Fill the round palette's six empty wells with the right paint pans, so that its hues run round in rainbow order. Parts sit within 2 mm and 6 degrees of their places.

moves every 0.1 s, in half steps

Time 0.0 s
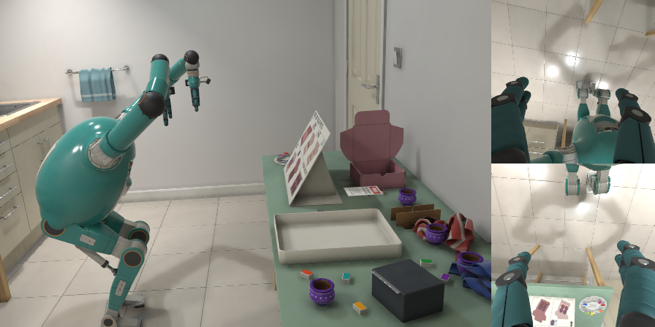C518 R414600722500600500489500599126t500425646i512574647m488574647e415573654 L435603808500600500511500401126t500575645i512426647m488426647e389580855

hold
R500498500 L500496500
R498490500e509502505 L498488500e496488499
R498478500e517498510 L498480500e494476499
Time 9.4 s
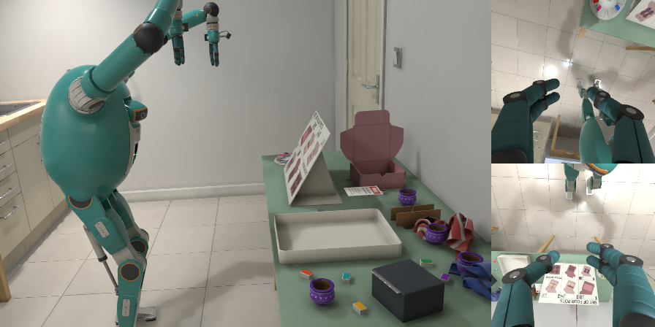C518 R440537680500600500492500600040t500471645i512528647m488528647e428514616 L466551792500600500517500401041t500530646i512472647m488472647e400517815

B518465497
B519464497
B520464496
B520463496
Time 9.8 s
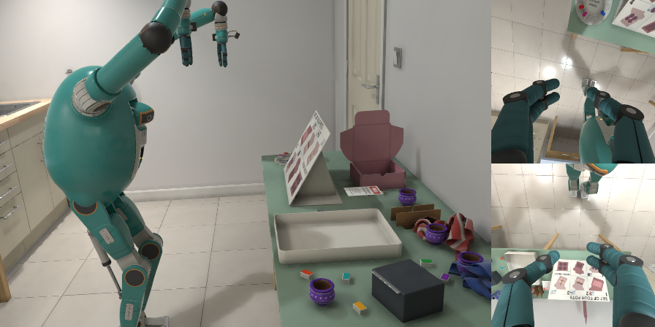C518 R450537664500600500493500600040t500471645i512528647m488528647e436514600 L477550776500600500516500401041t500530646i512472647m488472647e410517799

B521463496
B521462496
B521461496
L500500500 B521460497
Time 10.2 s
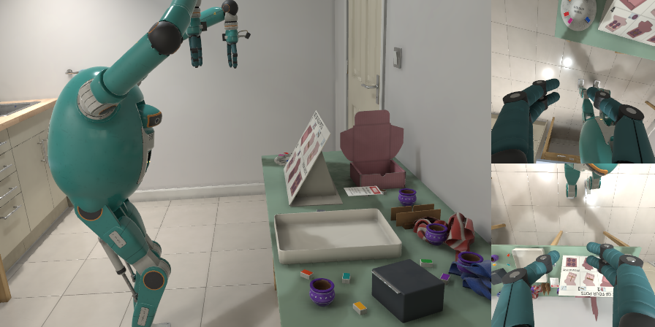C518 R460537647500600500494500600040t500471645i512528647m488528647e446514583 L489551758500600500515500401041t500530646i512472647m488472647e422517782

B522460497
B522460496
B522460496
B522460496
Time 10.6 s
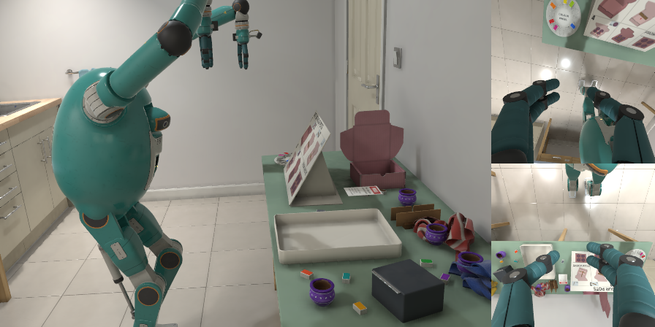C518 R471537629500600500495500600040t500471645i512528647m488528647e456514565 L500551740500600500514500401041t500530646i512472647m488472647e434517764

B522460496
B522460496
B521460496
B521460496
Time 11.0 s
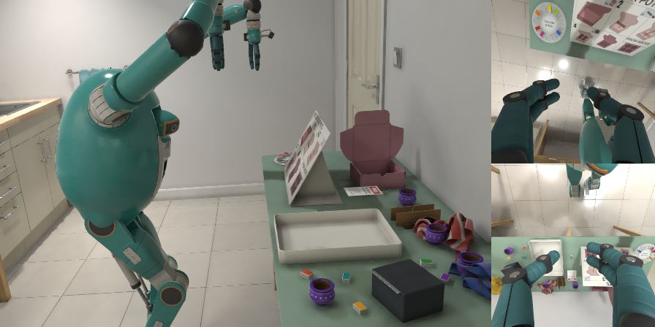C518 R481537610500600500496500600040t500471645i512528647m488528647e465514547 L512551721500600500512500401041t500530646i512472647m488472647e446517747

B521460496
B521461496
B521462496
B521462496
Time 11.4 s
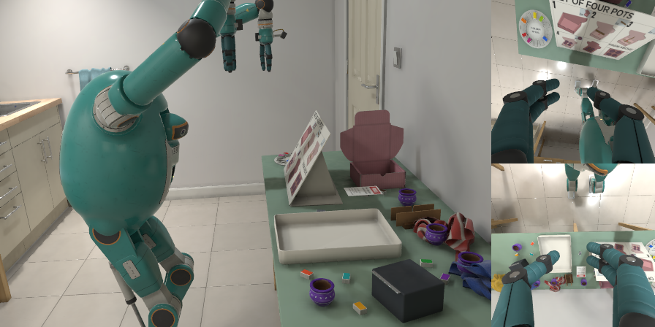C518 R491537592500600500498500600040t500471645i512528647m488528647e474514529 L523551702500600500511500401041t500530646i512472647m488472647e458517729

B520463497
B520464497
B520464497
B519465496
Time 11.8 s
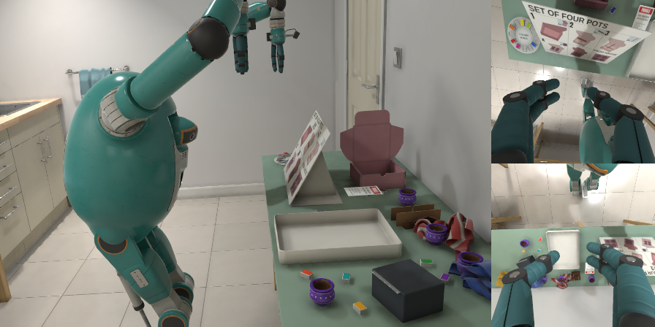C518 R500537575500600500499500600040t500471645i512528647m488528647e483514512 L533550685500600500510500401041t500530646i512472647m488472647e468517712

B518467496
B517468497
B517469497
B516470497
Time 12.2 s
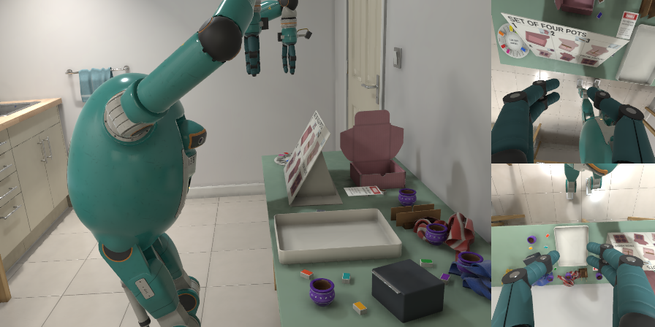C518 R507537560500600500500500600040t500471645i512528647m488528647e490514497 L542551670500600500509500400041t500530646i512472647m488472647e478517697

B516471497
B515472498
B514474498
B513476498
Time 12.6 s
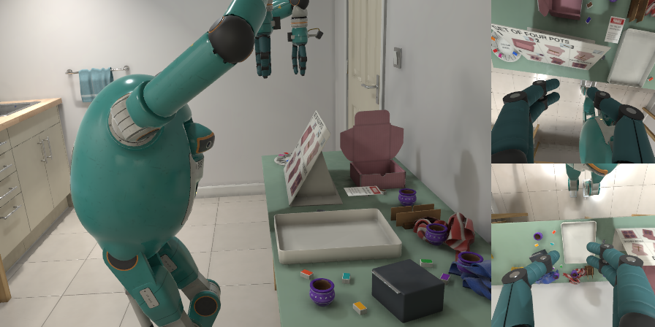C518 R514537547500600500500500600040t500471645i512528647m488528647e496514484 L550551656500600500508500400041t500530646i512472647m488472647e485517685

B513477497
B512478497
B511480498
B510482499
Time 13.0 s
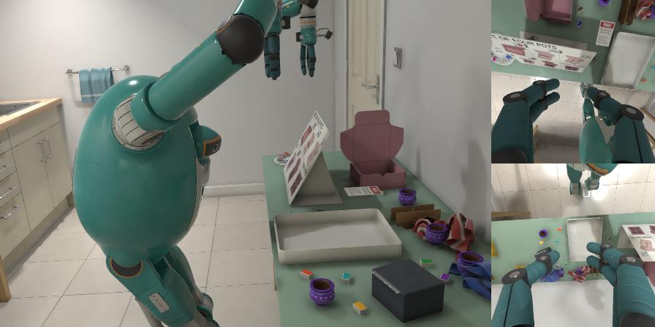C518 R519537536500600500501500600040t500471645i512528647m488528647e500514474 L556551645500600500508500400041t500530646i512472647m488472647e491517674

B509483499
B508485498
B507487498
B506489499
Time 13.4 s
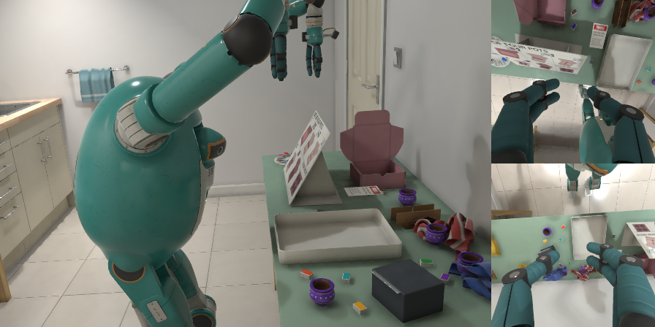C518 R523537529500600500502500600040t500471645i512528647m488528647e504514467 L560551638500600500507500400041t500530646i512472647m488472647e495517667

B505491500
B504492499
B503494499
B503496500
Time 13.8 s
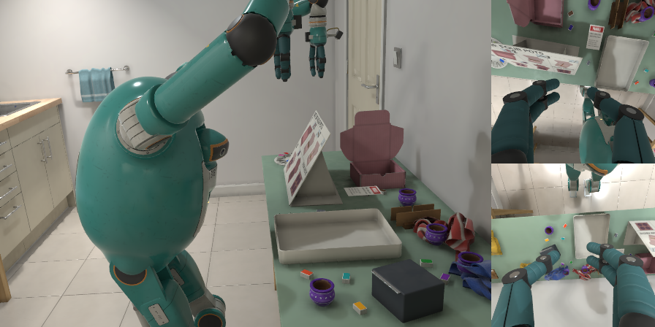C518 R524537526500600500502500600040t500471645i512528647m488528647e505514463 L562551634500600500507500400041t500530646i512472647m488472647e497517664

hold
hold
hold
hold
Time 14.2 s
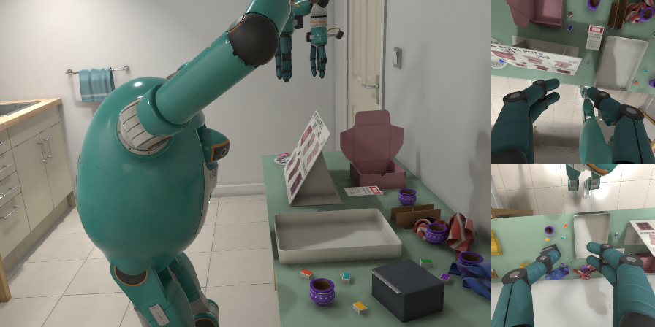C518 R525537526500600500502500600040t500471645i512528647m488528647e506514463 L562551634500600500507500400041t500530646i512472647m488472647e498517663

hold
hold
hold
hold
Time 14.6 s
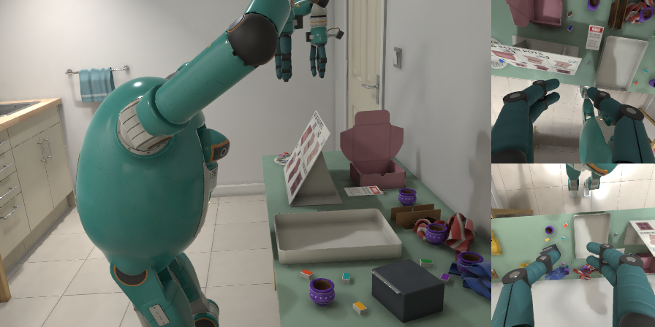C518 R525537525500600500502500600040t500471645i512528647m488528647e506514463 L562551634500600500507500400041t500530646i512472647m488472647e498517663

R505518490500516500500e485492484
R511540479500534500500e469486465
R516560466500546500500e469498455
R523576457500554500500e479518452
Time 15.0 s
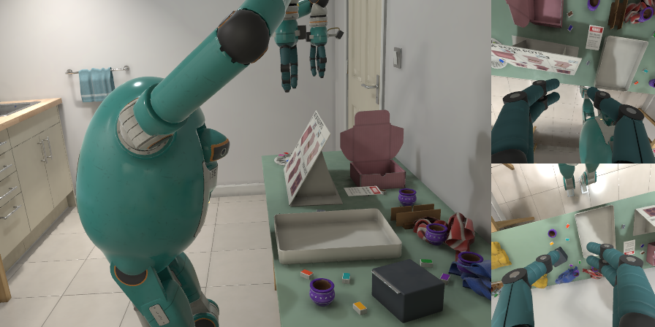C518 R527545521500600500523500597040t500471645i512528647m488528647e501512457 L562550634500600500507499400041t500530646i512472647m488472647e498517663

R528588451500562500500e485532450
R528588451502564499500e482530452
R527590450500566500500
R527586450500568500500
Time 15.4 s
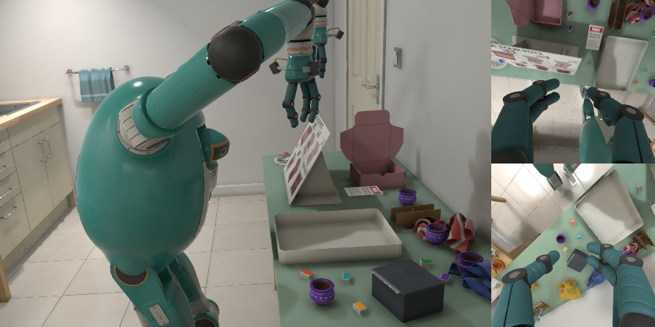C518 R532562512500600500561500579040t500471645i512528647m488528647e498520447 L562551634500600500507500400041t500530646i512472647m488472647e498517663

R528582451500570500500
R527582452500572500500
R528582454499572498500
R529580453499572498500
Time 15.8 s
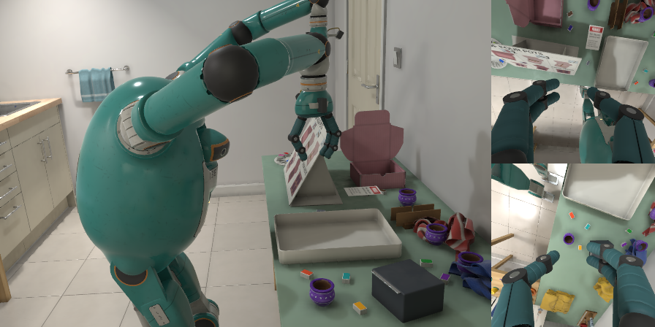C518 R539583500500600500596500529040t500471645i512528647m488528647e495527440 L562551634500600500507500400041t500530646i512472647m488472647e498517663

R529580453500574500500
R528580451500574500500
R531580452499570498500
R531582452499570498500
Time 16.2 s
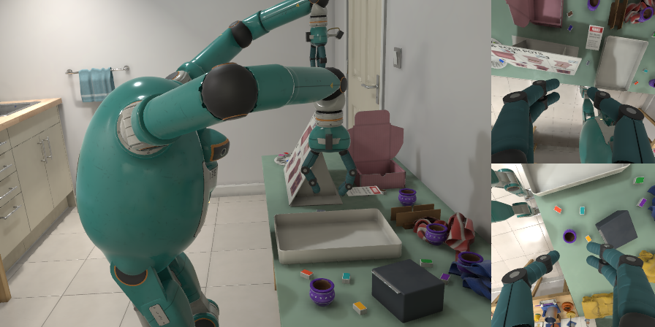C518 R545599490499600500598501480041t500471645i512528647m488528647e495534436 L562551634500600500507500400041t500530646i512472647m488472647e498517663

R531586452501568497500
R531588452501566497500
R532592454500564500500e512532500
R531598455500560500500e517534504
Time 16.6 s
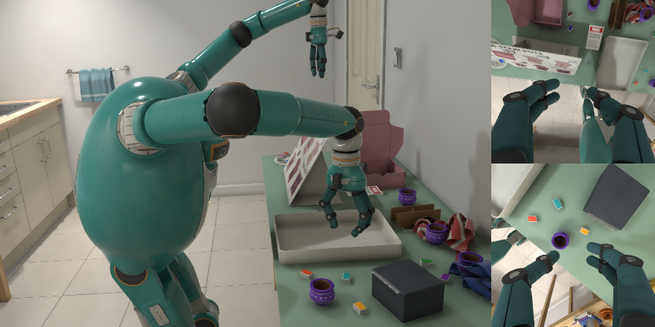C518 R552618480500600500575500434041t500471645i512528647m488528647e496541435 L562551634500600500507500400041t500530646i512472647m488472647e498517663

R526604462499554498500
R522608467499548498500
R516602476499538498500
R509592487499526498500
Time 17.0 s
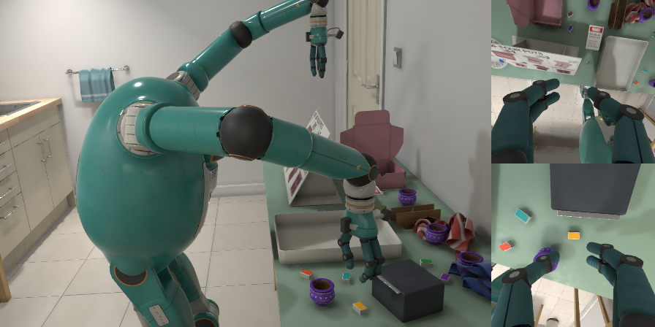C518 R558644471499600500541500409041t500471645i512528647m488528647e501552437 L562550634500600500507500400041t500530646i512472647m488472647e498518663

R502566496501514497500
R500538500502506499500
R500516500500502500500e506502506
hold
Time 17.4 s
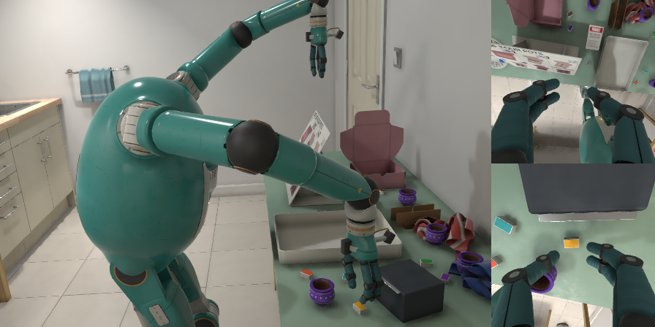C518 R558654470500600500534500406041t500471645i512528647m488528647e503557438 L562550634500600500507500400041t500530646i512472647m488472647e498518663

hold
hold
R501510502
R502522503
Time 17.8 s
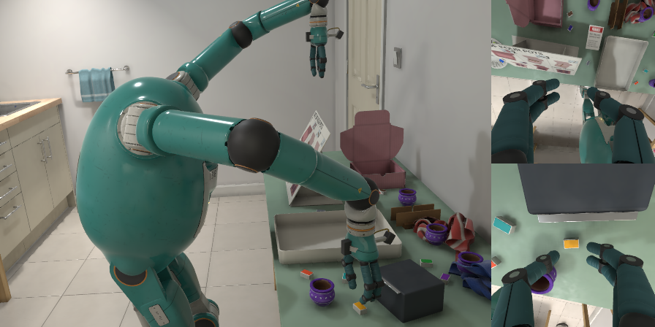C518 R558655470500600500535500406041t500471645i512528647m488528647e503558439 L562550634500600500507500400041t500530646i512472647m488472647e498518663

R503530505
R502530503i500499500m500499500
R501528502t500503499i500497499m500497499
R500524500t500503500i500497500m500497500
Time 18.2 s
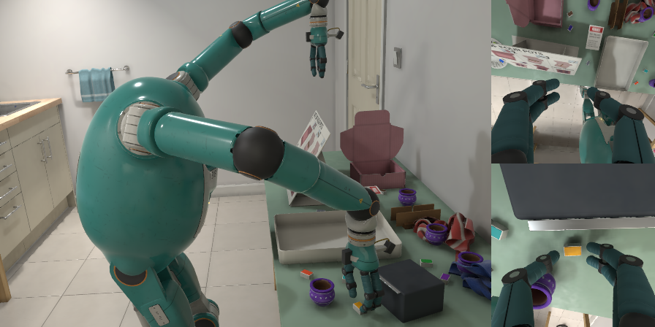C518 R559661471499600500535500406040t500471645i512528647m488528647e505562441 L562551634500600500507500400041t500530646i512472647m488472647e498518663

R500516500t500504500i500495500m500495500
R500510500t500503501
Rt500504500i500496500m500496500
R500502500t500504500i500495500m500495500
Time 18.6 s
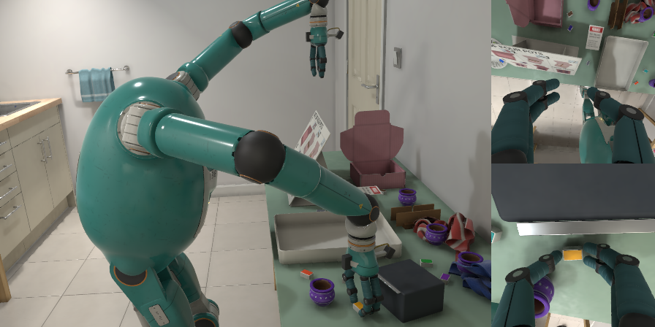C518 R559664471500600500535500406032t500475645i512523646m488523646e505563441 L562551634500600500507500400041t500530646i512472647m488472647e498518663

R500500500t500505500
R500498500t500499500i500495500m500495500
R500492500t500502499i500499499m500499499
R500484500t500507498i500496499m500496499
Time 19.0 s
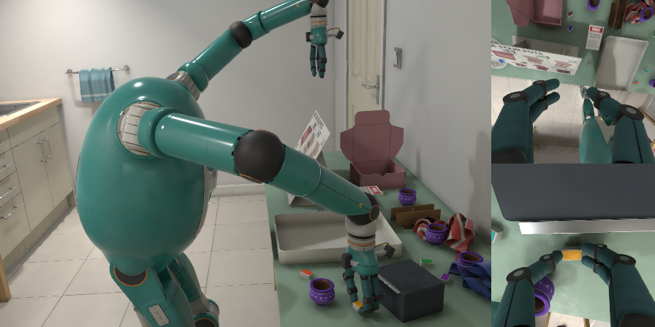C518 R559663471500600500535500406027t500476645i512520646m488520647e505563441 L562551634500600500507500400041t500530646i512472647m488472647e498518663

R500478500t500512496i500494498m500494498
R500476500i500493498m500493498
R500486500t500511497i500492498m500491498
R500496500t500510497m500491497
